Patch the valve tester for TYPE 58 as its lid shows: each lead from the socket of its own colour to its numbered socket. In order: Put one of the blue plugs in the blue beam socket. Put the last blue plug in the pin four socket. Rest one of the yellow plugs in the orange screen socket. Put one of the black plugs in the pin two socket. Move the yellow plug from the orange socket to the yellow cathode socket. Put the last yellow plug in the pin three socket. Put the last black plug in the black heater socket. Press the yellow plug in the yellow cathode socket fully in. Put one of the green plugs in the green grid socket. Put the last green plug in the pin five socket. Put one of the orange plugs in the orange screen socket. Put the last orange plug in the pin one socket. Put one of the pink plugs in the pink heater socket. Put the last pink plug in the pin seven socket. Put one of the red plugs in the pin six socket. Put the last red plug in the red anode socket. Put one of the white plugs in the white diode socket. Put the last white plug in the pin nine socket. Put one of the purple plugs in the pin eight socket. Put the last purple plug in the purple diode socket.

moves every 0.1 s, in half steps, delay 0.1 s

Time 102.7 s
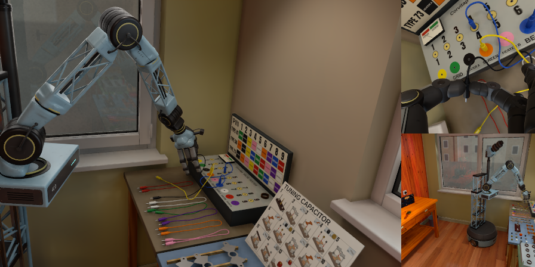C520 R510670645549581533492542409004t500484659i530598675m500512661r470595676e436524562

R520482517470518452500
R520484517470518449500
R523486516470518449500
R522490518471516450500
R522492518473516449500
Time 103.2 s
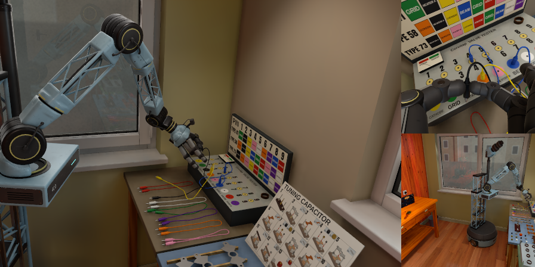C520 R517664649584554502491518402004t500484659i530595676m500512661r470594676e433533587

R520498517472516446500
R519504518473516449500
R516512516477514455500
R514518511482512462500e489590592
R509528508487508471500e486580577
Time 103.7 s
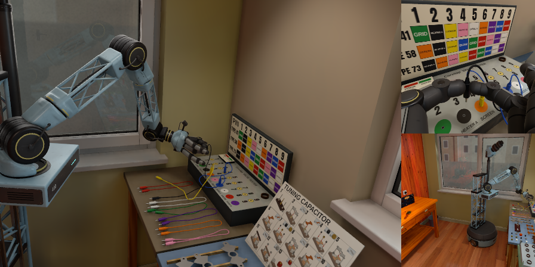C520 R522664652597518484483503402004t500484659i530595676m500512661r470594676e433550608

R504538508491504482500
R503544503495502491500
R503548500
R500544500
R498536499
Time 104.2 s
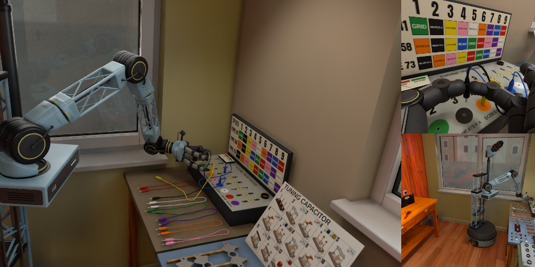C520 R523675653598506480480499402004t500484659i530595676m500512661r470594676e433566620

R498524499
R500514500
R500506500
hold
hold
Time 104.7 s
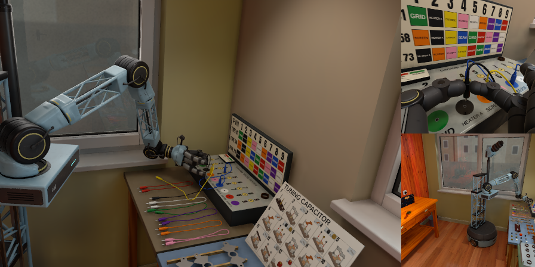C520 R523680653598506480480499402004t500484659i530595676m500512661r470594676e434571622

R499504502503500503500
R499510504503500505500
R500512503
R500512500502500501500
R504512498
R508512496
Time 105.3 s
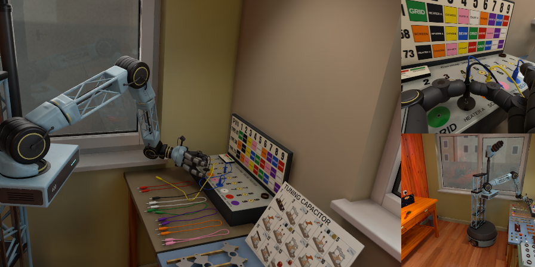C520 R523682654598509480480501402004t500484659i530595676m500512661r470594676e435573622

R505508497
R498506499
hold
hold
hold
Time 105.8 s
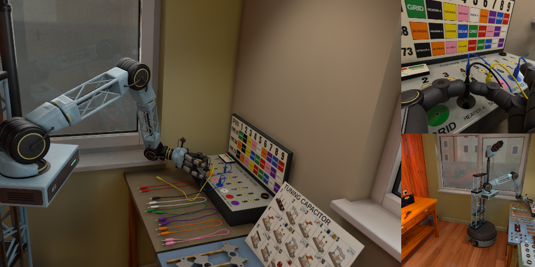C520 R524684653598508480480500402004t500484659i530595676m500512661r470595676e436574622

R497502500
R494504501
R494506501
R497508500
R501510498
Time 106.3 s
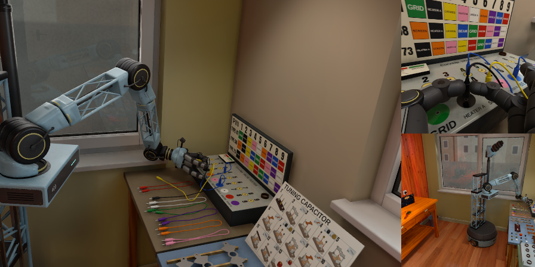C520 R523684654598508480480501402004t500484659i530595676m500512661r470595676e435574623

R503512500
R504512498
R507508498
R503506500502498501500
R500506500
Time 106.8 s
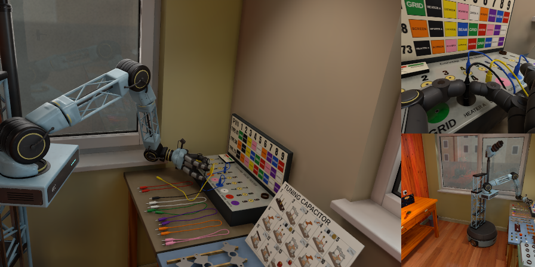C520 R524685653597509479479501402004t500484659i530595676m500512661r470597675e436575623

hold
hold
Rt500512492i500502499m500481487r500501500
R500500500t500504496i500514493m500492493r500512494
R500500500500496503500t500496499i500521488m500505498r500520488
R500498500501490506500t500492500i500517490m500510500r500520487
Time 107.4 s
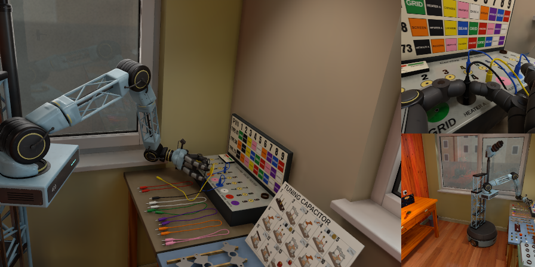C520 R524686653598509480480501402005t500483658i530603673m500512660r470603672e436575622

R500496500501482508500t500492500i500515489m500512501r500516489
R501496498500474513500i500512490m500508501r500511491
R503494497500468516500t500498500m500503500
R501494496499466517500i500505496r500502498
R501494496497464519500r500503497
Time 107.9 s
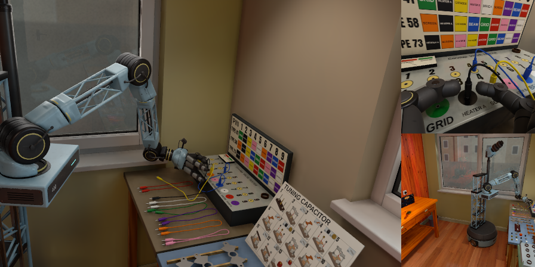C520 R524685654598518498498499400023t500476658i530623658m500522660r470623659e437566617

R501494498496462520500
R501494498495462522500
R503496500494462523500
R503496500491460526500r500503497e512444432
R504496498489462529500r500504496
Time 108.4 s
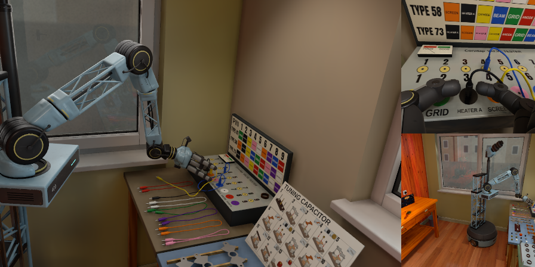C520 R524684655588537530533498406023t500476658i530625657m500522660r470623658e441549599

R504496498483464530500
R504498498476468532500
R506496499466476532500r500503497
R507496498461486528500m500500501r500502498
R507496501468494520500
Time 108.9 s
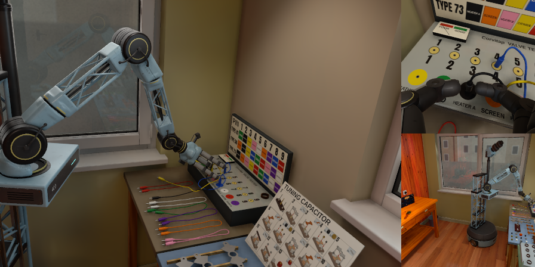C520 R524685654567563540556492418020t500476658i530625657m500520659r470624658e439539590

R506496502477500512500m500502502
R506496502481504507500
R505496504482506506500m500503501
R503498503483506504500
R504496501483506504500m500503501
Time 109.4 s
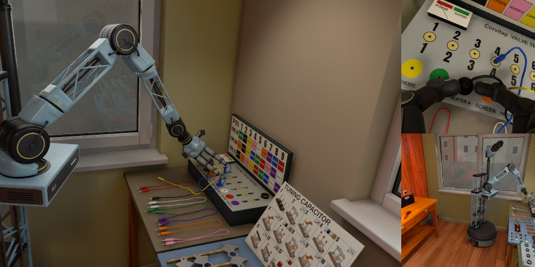C520 R524685654558578524558481421021t500476658i530625657m500520660r470623658e421539608

R504498501483508504500m500503501
R502498504483510504500
R503498503485512503500
R503496503485512503500
R503498503485512503500
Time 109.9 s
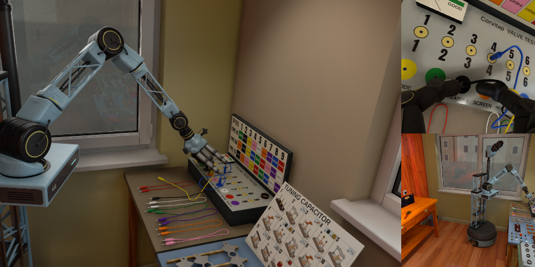C520 R525685654556582510553473419023t500476658i530625657m500523661r470623658e406547625

R502498504483516504500e445568566
R500498503478528511500e458582564
R502498501477538515500e482586553
R504498501482546519500m500499499
R504500498486552523500
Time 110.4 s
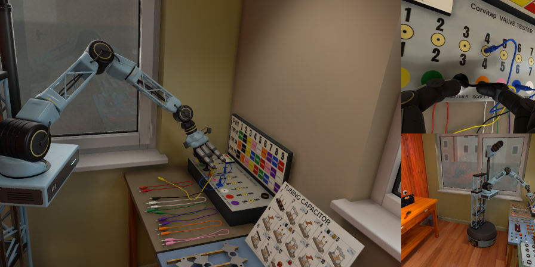C520 R525684654548586485539464415023t500476658i530625657m500523661r470623658e395565641

R503500500492556525500
R503504500498556524500m500499500
R504504498501558524500
R503506497505556522500
R503508497513548519500
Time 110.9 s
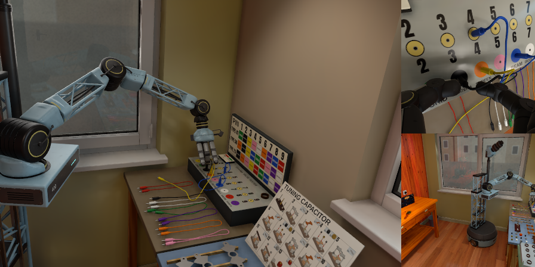C520 R524684653513592463497463407022t500476658i530625657m500522660r470623658e414584641

R503508497523536514500
R503508497532522506500
R501510498537512499500
R498506499531504494500
R500502497519502495500t500502500m500497500r500502498
